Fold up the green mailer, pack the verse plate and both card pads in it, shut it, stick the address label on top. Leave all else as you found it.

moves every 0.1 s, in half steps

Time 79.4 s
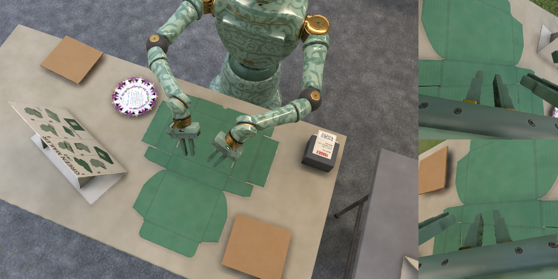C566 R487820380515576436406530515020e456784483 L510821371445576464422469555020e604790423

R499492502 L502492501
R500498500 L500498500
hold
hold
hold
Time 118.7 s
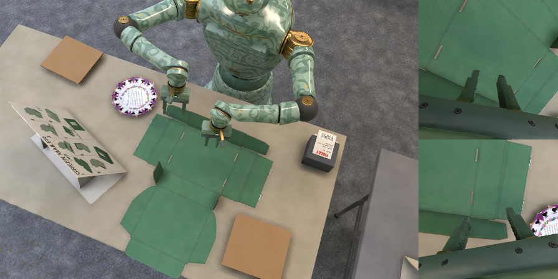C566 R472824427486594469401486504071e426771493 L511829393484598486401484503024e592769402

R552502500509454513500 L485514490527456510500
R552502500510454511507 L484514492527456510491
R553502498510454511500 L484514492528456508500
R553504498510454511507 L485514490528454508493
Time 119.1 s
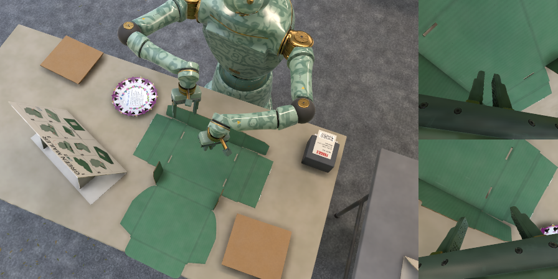C566 R483825426488595471407478469085e431772486 L507833391480598500407481467006e590772402

R552504500508454510500 L485514490528454508500
R554502501508454510505 L485514490528456508494
R552502500510454511500 L482512491527456510500
R552502497509456513500 L483512489527456510500
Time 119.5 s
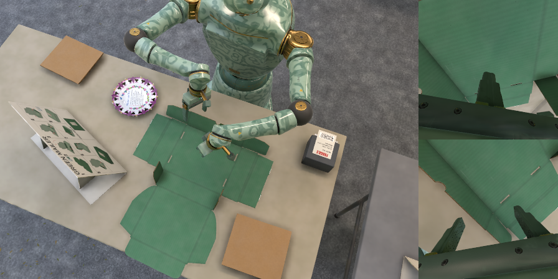C566 R494826426489596474425475439090e438772479 L503836388472595511425485436000e589776402

R553502498507456511500 L481512488527456510500
R552502500508456510500 L483512489528456508500
R547502501508458510500e534514472 L483510489525460509500
R540502500506464509500 L486510491522466507500
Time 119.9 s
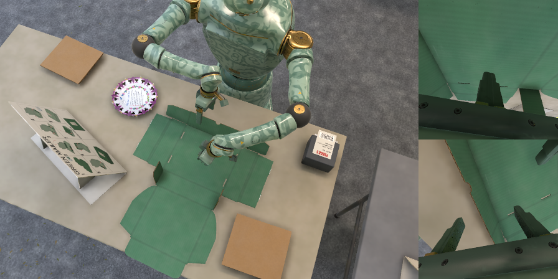C566 R504827426490597476450474417090e445774473 L500839386461590519449496414000e588780402

R528500501506476506500 L490506494514476504500
R518498502502484504500 L493502496508484503500
R509498501
hold
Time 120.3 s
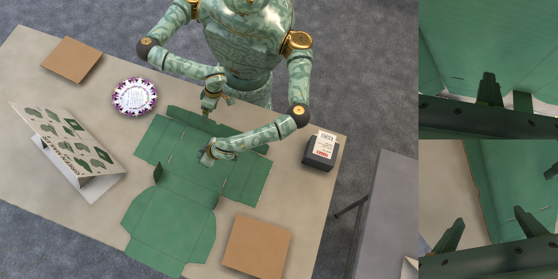C566 R507827425489597477459475412090e449775470 L498839385458588520458500409000e588782402

hold
hold
R499510502 L500526500
R499522502 L498550499499500502500
R500530500 L497552498
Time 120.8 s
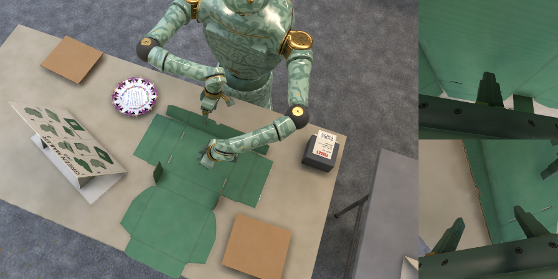C566 R507828426490597477459475412090e449776470 L498843385458589520458500409000e588785402

R500530500 L498534499
R500526500500500500500 L499522502
R499528502 L500518500
R500528500 L502518501
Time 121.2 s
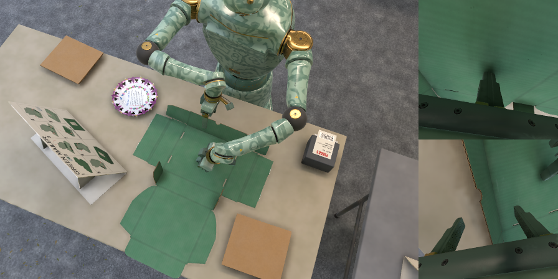C566 R507835425489597477459475412090e449781470 L498850385457588519458499409000e587788402

R498526496 L502522501
R489512476 L502524501501500498500
R478498456
R474490443
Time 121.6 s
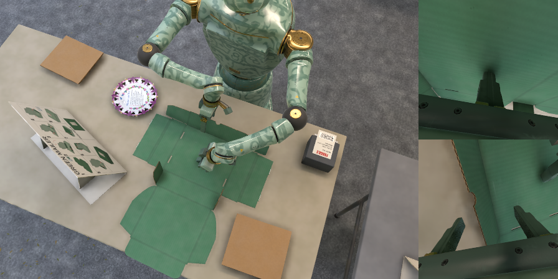C566 R505838421489597478459475412090e449784470 L498850385456588520458499409000e587789402

R474486443497500501473
R479484451493500503500
R481488459487500506460
R484502466484500506468e500516500
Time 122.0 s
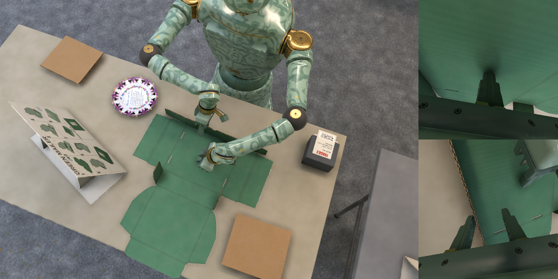C566 R500836411488596474460471413033e450784469 L498850385456588520458499409000e587789402

R484518466485500505497
R484536466491500504500
R483544463493500503500
R486546470
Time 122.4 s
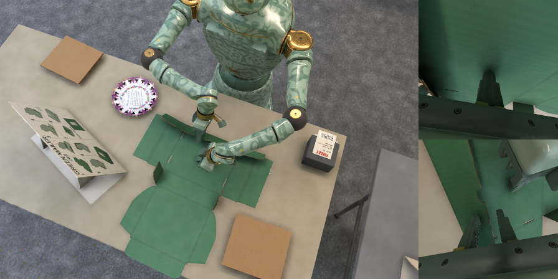C566 R497841404485593467461463416031e451790469 L498850385456588519458499409000e587789402

R489542476 L502524501
R488544478
R490546479
R497506493501500498500 L497508493501500498500
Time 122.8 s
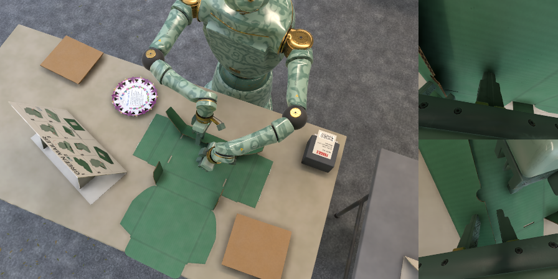C566 R497843403485593467461464415031e452792469 L498850385455588518458498409000e587789402

R499504494
R500508493497500501500
hold
R501508498 L502508501
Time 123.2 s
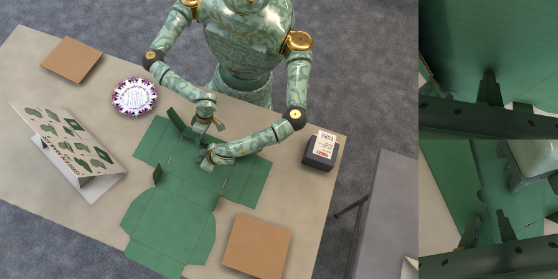C566 R497842403485593468460464415030e452791469 L497850383456588518459498409000e587789402

hold
L502514501
R502506501 L502522501
R506488513
R512468529497498501500 L502524501501500498500
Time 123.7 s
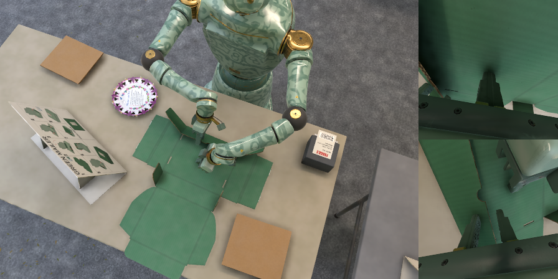C566 R497841403485593467461464415030e451790469 L497850383455587518459498409000e587789402

R516456538
R516454538
R512468526
hold
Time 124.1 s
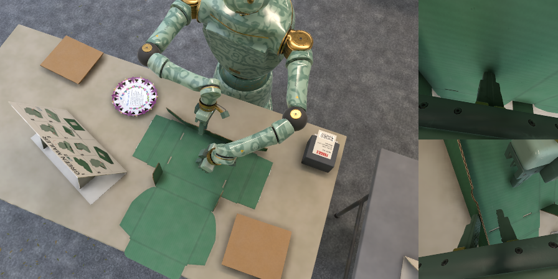C566 R500832411485593465461462416031e449783470 L497850383454587519459498409000e587789402

hold
hold
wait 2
R498502499
R498504496
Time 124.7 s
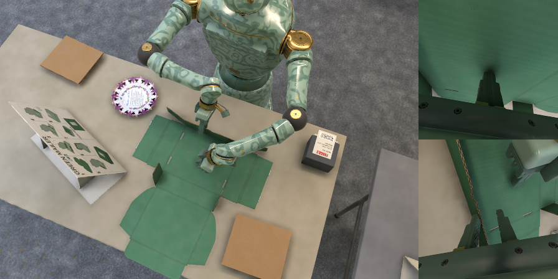C566 R500832411485593466461463416031e449783470 L497850383454587519459498409000e587789402

hold
R499502497
hold
R500500500
R500488500 L503518502
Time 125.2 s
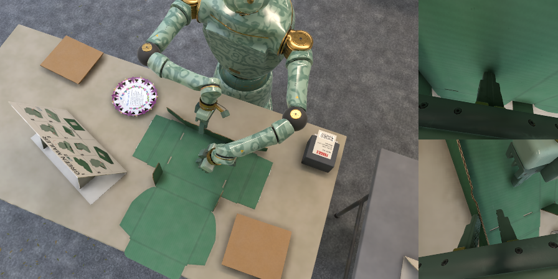C566 R500832411485593466461463416031e449783470 L497850383454587519459498409000e587789402

R501474503 L507512500
R501456506499508497500 L513498499500502496500
R501446513499520494500 L519482496
R501450517498534489500 L521466492502500497500
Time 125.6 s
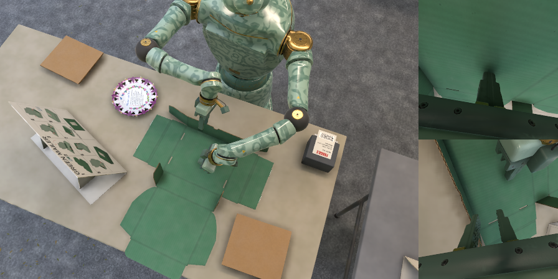C566 R501822413484593466452463420030e449776470 L500848382456588519458499409000e589788402

R498462522498546485500 L523460491502500497500
R491476525499550483500 L529462488
R488482526498552485504 L536466485
R488486530496552483500 L540464482
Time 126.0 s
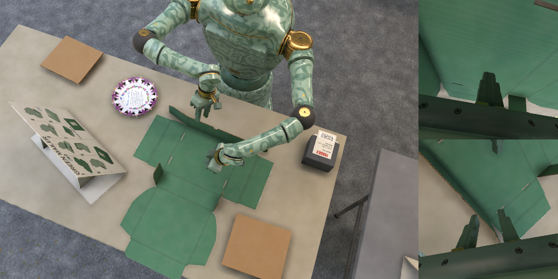C566 R499817418484594470423469445034e447767473 L507840379457588520458500409000e594784401

R485492531496552483503 L540466482
R480498532498552485500 L540466482
R481502530498552485503 L541468483
R481504530498552485500e484488518 L545470488495504497500
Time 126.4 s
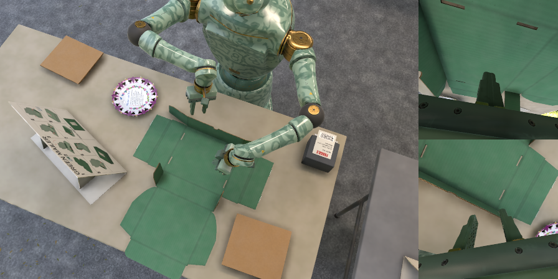C566 R495817425484595473405478479040e443761477 L515833376458588520458500409000e600781401

R477506528497552486503 L548474495491508492510
R476508527497552486500 L552480504489510488507
R476510527497554486500 L554486513485510486505
R477510526499554487500 L553488517485512486500
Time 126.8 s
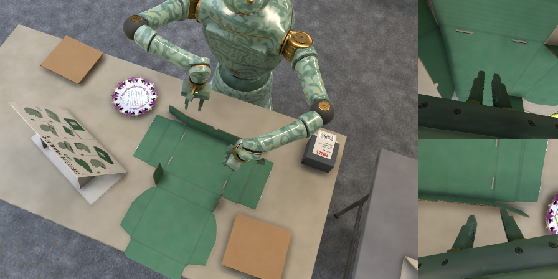C566 R490818430484596476402489518043e439758482 L526829377466593514452495413015e608776402

R476512523499552487506 L554490520486512484510
R474512522498552489500 L554494523486512484500
R473512521498554489500 L552496526486512484511e536476511
R473514521498554489500 L551498528485512486500
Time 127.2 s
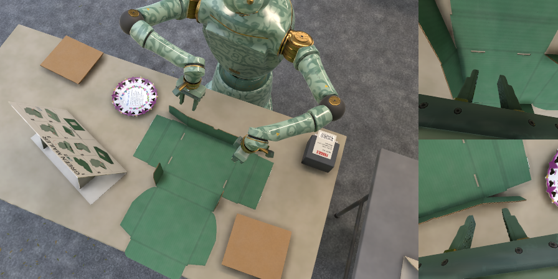C566 R484821434484597480416498555049e436756486 L537828382477597506444492418036e616772404

R472514518496552491505 L550500529485512486510
R473514516496552491500 L550500529486512484500
R472514515496554491500 L550502529486512484508
R470514514496554491500e487500518 L548502528485512486500
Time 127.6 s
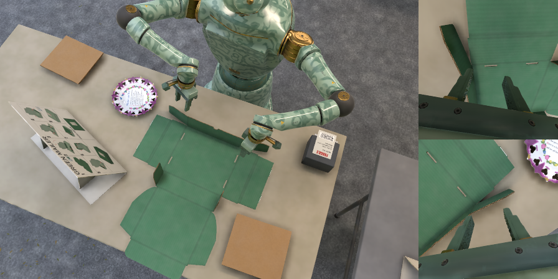C566 R479824437484597483440504580054e433754490 L547828387486599498437490423054e624769407

R471514512498554492500e485504516 L547504530485512486500
R470516510498554492500 L549504531486510484500
R470514507497552493500 L547506530486510484500
R472514506496548495500 L542506527488510485500
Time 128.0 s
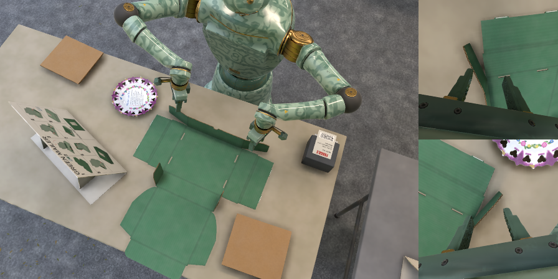C566 R473827439484598487476509597054e431755494 L557829393496599488430489430054e630768410

R476510504496542495500 L537506524489510488500
R482506503498532496500 L529504518492506490500
R487504501499520497500 L519502512494504494500
L508502505
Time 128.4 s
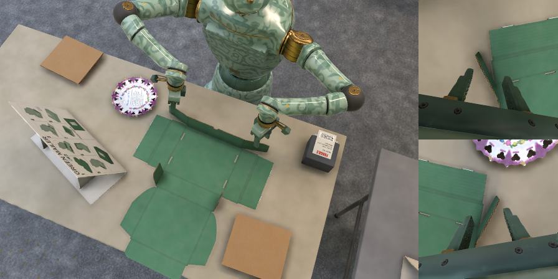C566 R468829440485598489501511599054e430754495 L563830397502598481425489435054e634768412

hold
hold
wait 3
R501496503
R502496504
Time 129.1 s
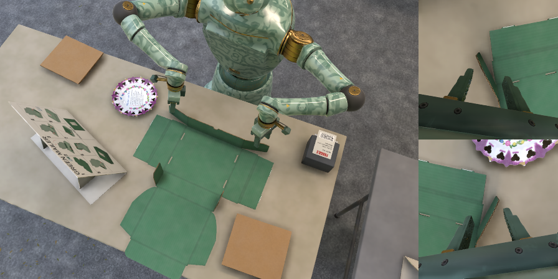C566 R468829440485598489500511599054e430754496 L563830397502598481425489435054e634768412

hold
hold
hold
R501500510
R503500521
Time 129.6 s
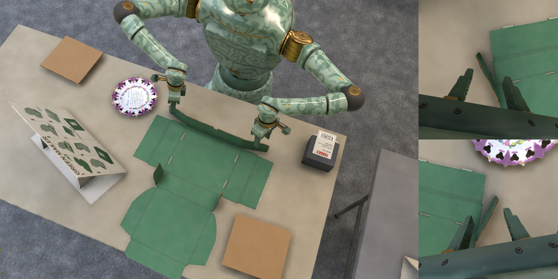C566 R469829441485598489500511599054e429754496 L563830397502598481425489435054e634768412

R506498532
R506498539e497482519
R505500534e501476517
R505500522e504482509
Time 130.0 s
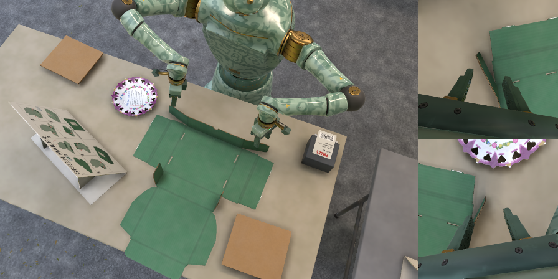C566 R470829447484598489500511599054e429751500 L563830397502598482425489435054e634768412

R502498511e502492504
Re502496501
hold
hold
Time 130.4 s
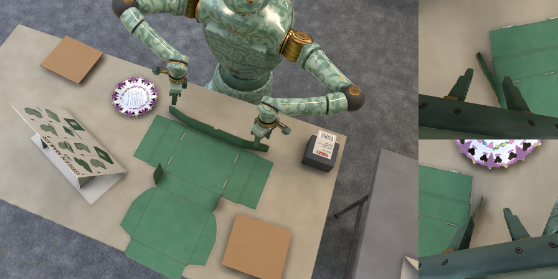C566 R470829449485598489500511599054e429749500 L563830397502598481425489435054e634768412

B499500500
B492502502
B479507507
B465511513
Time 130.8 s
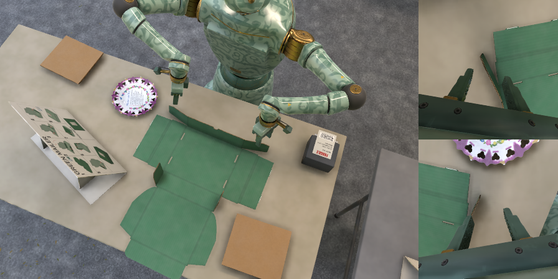C566 R473830450485598489500511599054e432750502 L566830400503598482426490434054e638768416

B454515516
B447516518
B445517520
B448515519
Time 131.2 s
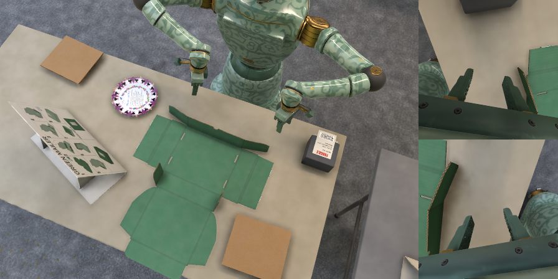C566 R494829462485598488494511599054e450749511 L590830416503598482429489430054e660768435

B456513516
B467510512
B482506507
hold
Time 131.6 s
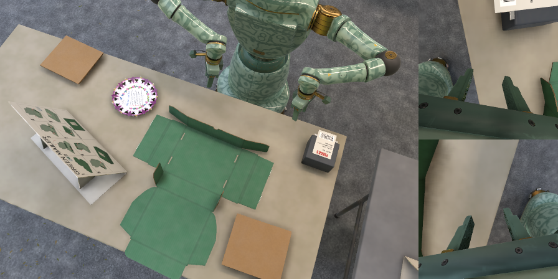C566 R507829471485598488491511599054e461749517 L605830428503598481432489428054e674768449

hold
hold
hold
hold
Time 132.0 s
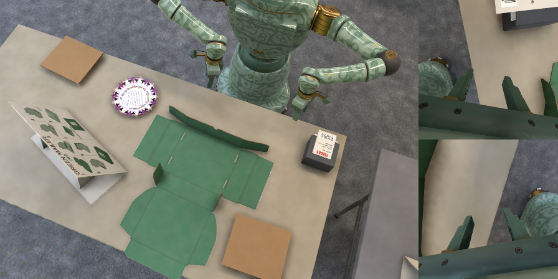C566 R507829470486598488491511599054e462749517 L605830428504598482432489428054e674768450

hold
R490498494 L488500493497500501500
R476498485 L475500484494502501500
R456500472497500501500 L451500469491504504500
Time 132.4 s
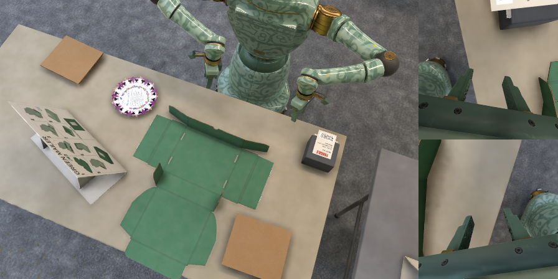C566 R505829469486598488491511599054e461750518 L602830426503598480431488428054e672768448

R440500457496502502500 L432502457490504505500
R429502448490504505500 L421502450487506506500
R425502446482508505500 L415502447484506506500
R424502445479508508500 L415502447483506508500
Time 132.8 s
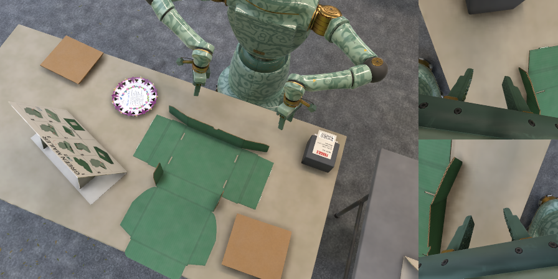C566 R493829460483597483493515599054e456755521 L589831417500596473430481432054e658768441

R426502444479508508500 L417502448483506508500
R433504448481508507500 L424502452486506508500
R442502456484506506500 L433502460489506507500
R458500469487504506500 L453500470490504505500
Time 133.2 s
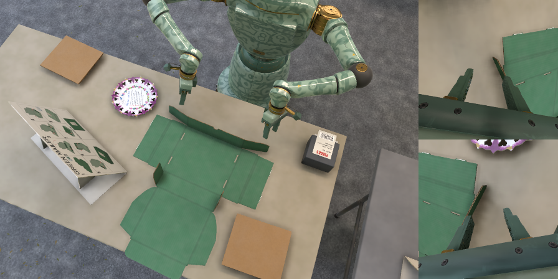C566 R476830448477593471498529596054e454759523 L571832405494593463428470438054e645770437

R477500481491504504500 L471500482
R492500490 L488498493496502502500
L497498498
L500498500
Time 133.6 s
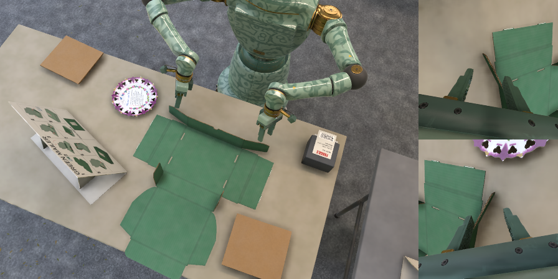C566 R473831445475591468499533594054e453761523 L567832403492591460427467440054e642771437

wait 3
R502498501
hold
hold
R502498501
hold
hold
R498496496509500496500 L498496496510500495500
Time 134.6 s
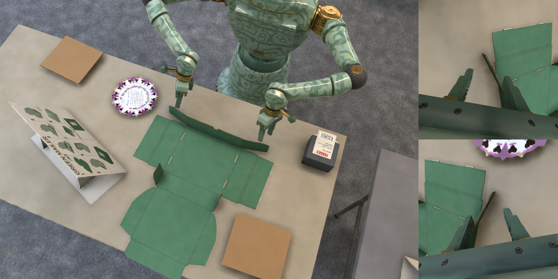C566 R473831445475591468499533594054e453761523 L567832403492591460427467440054e642771437

R495492492520500491500 L494492491520500491500
R495490490524500489500 L493490489524500489500
R494490491525500490500 L492490490525500487500
R494490491525500490500 L492488490525502487500
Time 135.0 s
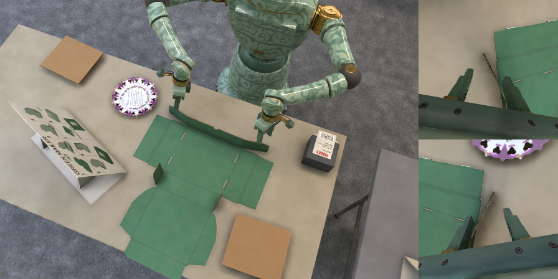C566 R472829443481597483501517598054e457760517 L566830400499597475426483435054e635770436

R495496490523500491500 L492494490523502491500
R495524490514500492500 L495524490513500494500
R496554491504500498478 L495554490504500498478
R495562492 L496562491
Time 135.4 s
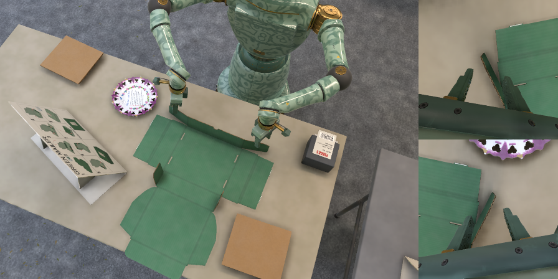C566 R471832441487599494501506600054e460764512 L564833398504599486425494434054e627773436

R496548491499500502481 L495550492500500500482
R494522484 L494524487
R491504477498500499492 L491504477499500502492
R487494475 L487494475
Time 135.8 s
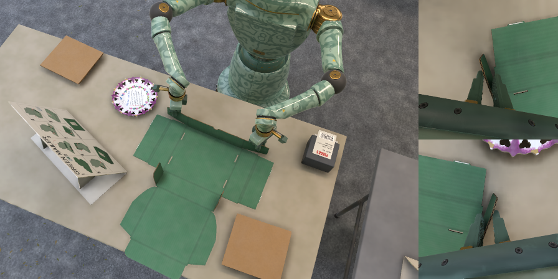C566 R469840437487599494501507600016e461768508 L563841394504599486425494435016e624778435

R487494475500500500492 L487494475500500500493
R487492473499500502493 L485492474
R489494472499500502495 L487494475498500499492
R493492474500500500500 L485494479
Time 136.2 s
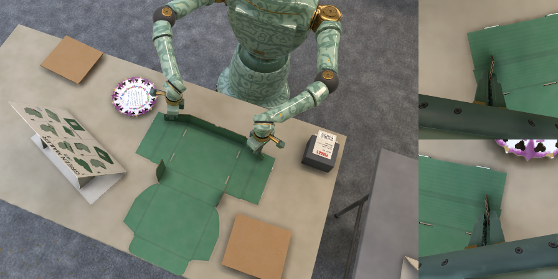C566 R467839431487599494502507600005e464770505 L559840389504599486425494434002e618779436

R497494479 L486496484
R500496486 L491496492
R503496495
hold
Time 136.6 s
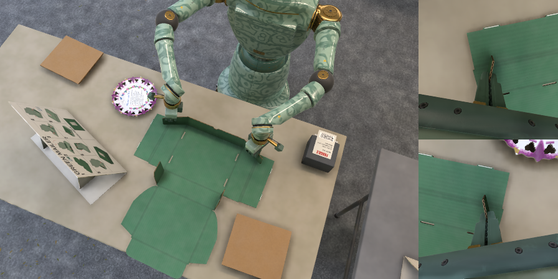C566 R466839428487599494501506600002e467771502 L558840386504599486425494435002e614780437

hold
hold
hold
R507494485499478502500 L486496496498522499500
R509492470501456503500 L473496490498544496500
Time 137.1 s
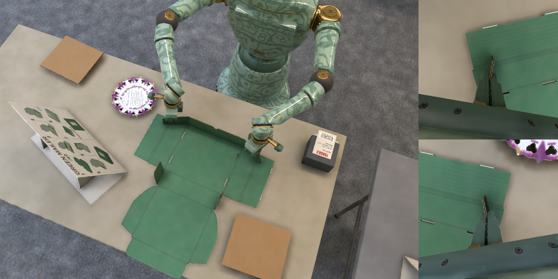C566 R466839427486599493495506600002e467772502 L557840386503599485421494440002e613780437

R512494465501448503500 L465496488498552496500
R514494466501446503500 L464494489497554498500
R519492467501446503500 L464494494497554498500
R520492468501446503500 L463494495497554498500
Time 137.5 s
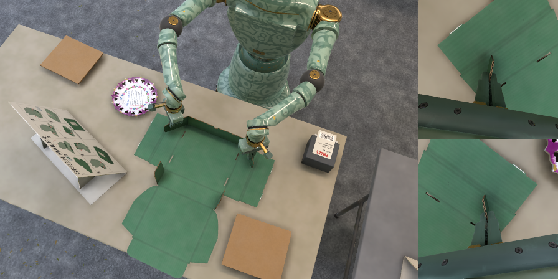C566 R468838420488599490456504590002e472775498 L551839383500599484403496475002e605782439

R523494472501446503500 L463496498497552498500
R524496473501446503500e524504484 L463496503497552498500
R528494475501446503500 L464496505496554500500
R529494476501446503500 L462496507496556500500
